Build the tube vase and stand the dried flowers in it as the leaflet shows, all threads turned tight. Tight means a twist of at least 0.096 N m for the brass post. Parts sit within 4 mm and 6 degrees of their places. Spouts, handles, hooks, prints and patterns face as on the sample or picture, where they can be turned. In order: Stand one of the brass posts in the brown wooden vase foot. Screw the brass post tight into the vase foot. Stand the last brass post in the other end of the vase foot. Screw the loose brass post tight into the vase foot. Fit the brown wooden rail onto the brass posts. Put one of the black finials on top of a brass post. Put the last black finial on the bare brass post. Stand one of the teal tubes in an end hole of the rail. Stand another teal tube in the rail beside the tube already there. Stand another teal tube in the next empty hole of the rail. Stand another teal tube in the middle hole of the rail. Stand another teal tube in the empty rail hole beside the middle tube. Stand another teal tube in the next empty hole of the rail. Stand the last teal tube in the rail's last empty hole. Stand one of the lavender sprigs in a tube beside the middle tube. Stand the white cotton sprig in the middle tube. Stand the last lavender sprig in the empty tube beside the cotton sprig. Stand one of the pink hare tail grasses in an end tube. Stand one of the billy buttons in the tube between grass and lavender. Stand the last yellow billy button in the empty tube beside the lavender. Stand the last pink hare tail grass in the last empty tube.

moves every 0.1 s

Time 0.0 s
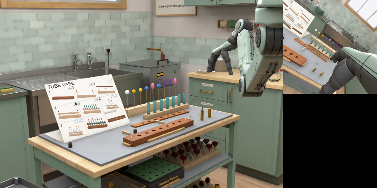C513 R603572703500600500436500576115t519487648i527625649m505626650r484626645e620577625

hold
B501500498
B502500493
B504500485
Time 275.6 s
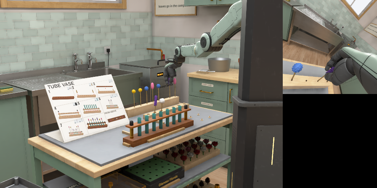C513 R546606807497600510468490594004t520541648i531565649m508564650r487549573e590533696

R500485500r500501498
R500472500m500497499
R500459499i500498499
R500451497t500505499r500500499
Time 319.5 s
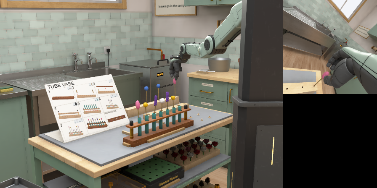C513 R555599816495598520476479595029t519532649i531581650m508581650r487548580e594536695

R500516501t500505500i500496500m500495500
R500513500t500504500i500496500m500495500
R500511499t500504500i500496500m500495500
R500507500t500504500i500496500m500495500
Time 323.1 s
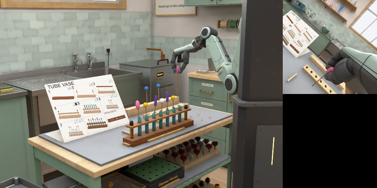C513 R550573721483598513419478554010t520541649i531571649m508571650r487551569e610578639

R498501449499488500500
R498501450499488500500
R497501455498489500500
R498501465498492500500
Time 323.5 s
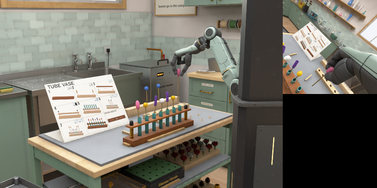C513 R549573699481598510411478540010t520541649i531571649m508571650r487551569e613581627

R498501477499494500500
R499501490
hold
R500501501
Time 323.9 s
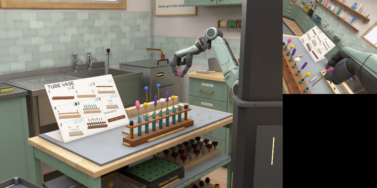C513 R548573693480598508409479535010t520541649i531571649m508571650r487551569e614581624

hold
Rt499507498i500499500m500495498
hold
R502502494
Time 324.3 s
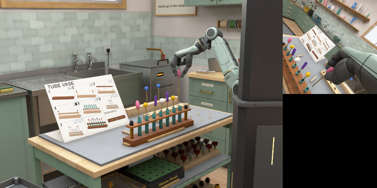C513 R548573693480598508409479535010t520541649i531571650m508571650r487551569e614581624

R505506487499500499500
R505507489
R502506495
R500507499
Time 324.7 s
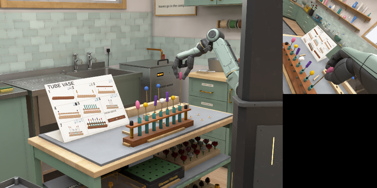C513 R550576689481598507409480535010t520541649i531571650m508571650r487551569e616581619

R500507501
R500504501
hold
hold
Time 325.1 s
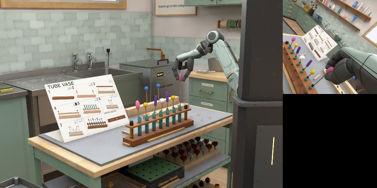C513 R550578689481598507409480535010t520541649i531571650m508571650r487551569e617581618

R499514500
R498529502499500499500
R498537502498500498500
R497539503498500498500
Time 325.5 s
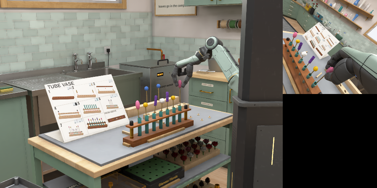C513 R549588690483598505408482536010t520541649i531571650m508571650r487551569e619582613

R497536502
R498527502499500499500
R500515501
hold
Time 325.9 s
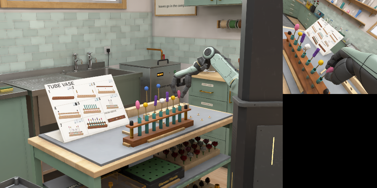C513 R548600690484599503408484536010t520541649i531571650m508571650r487551569e620581610

hold
Rt499505499m500496499
Rt500502500i500499500m500499500
Rt500499500i500501500m500501500
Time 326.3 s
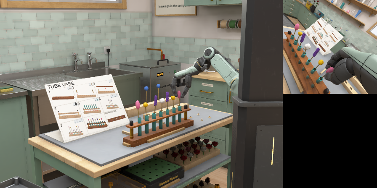C513 R548600690484599503408484536011t520541649i531571650m508571650r487551569e620581610

hold
Ri500502500m500501500
Rt500499500m500501500
Rt500497500i500503500m500503500
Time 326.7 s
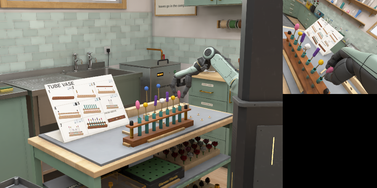C513 R548600690484599503408484536014t520540649i531573650m508573650r487551569e620581610

Rt500493500i500506500m500507500r500499503
Rt500491500i500509500m500509500r500499506
Rt500489499i500511500m500510499r500498508
Ri500507500r500499506
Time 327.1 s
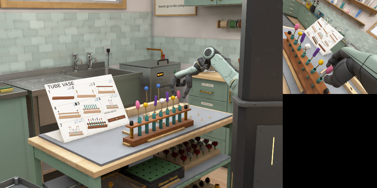C513 R548600690484599503408484536032t520531649i531582650m508582650r487549575e620581610

Rt500496500m500504500r500499504
hold
hold
R500498500r500500501
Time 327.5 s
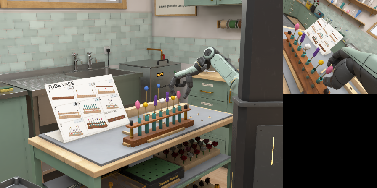C513 R548600690484599503408484536040t520527649i531586650m508586650r487548579e620581610

R500487500
R500475500
R500463500
R499457500
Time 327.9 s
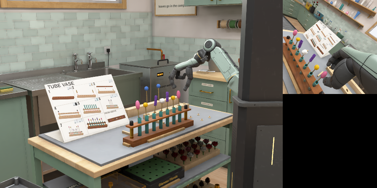C513 R548587690484599504408484536040t520527649i531586650m508586650r487548580e618582615

R495462504
R491471509
R488484512
R487495512
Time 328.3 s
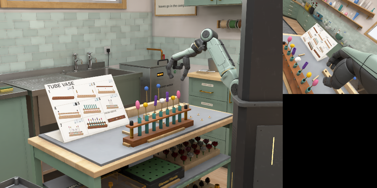C513 R544577694484599503408484536040t520527649i531586650m508586650r487548580e613581626

R492500507
hold
R501500500
hold
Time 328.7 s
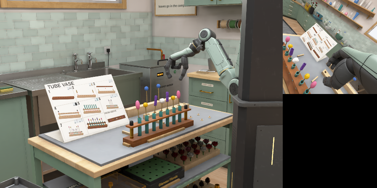C513 R543577696484599503408484536040t520527649i531586650m508586650r487548580e611580629

hold
hold
R504502494500508498500t500502500m500499500
R508505488500515496500t500506499i499498500m500498499r500500499
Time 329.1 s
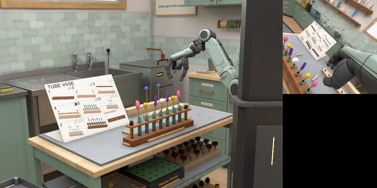C513 R544578694487599504411486543039t520528649i531586650m508585650r487548580e612581627

R509513486501515496500t500502500i500499500m500498500r499500500
R508522489500513497500t500502500i500499500m500499500r500500499
R505527494500508498500t500499500i500499500m500499500r500500501
R502525499t500499500
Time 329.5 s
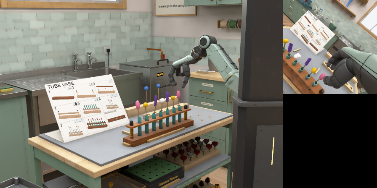C513 R547586690491599506418490557035t520530649i531584650m508584650r486548579e618582615

R500515501i500499500
R500505500
hold
hold
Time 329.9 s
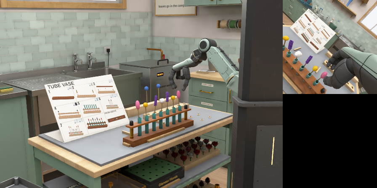C513 R547590690492599506418490557035t520529649i531583650m508583649r486548580e620582612

R499506499t500502500i500499500m500499500
R499512499t500505500i500495500m500496500
R499515499500500501500
R500515499t500505500i500495500m500496500
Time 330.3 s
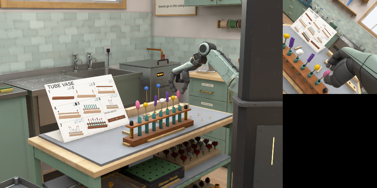C513 R547595690491599506418489557027t520534649i531579650m508580649r486548580e621581610

R500514500500500500500t500504500i500495500m500496500
R500512500t500504500i500495500m500496500
R500508500t500504500i500495500m500496500
R500505500t500504500i500495500m500496500
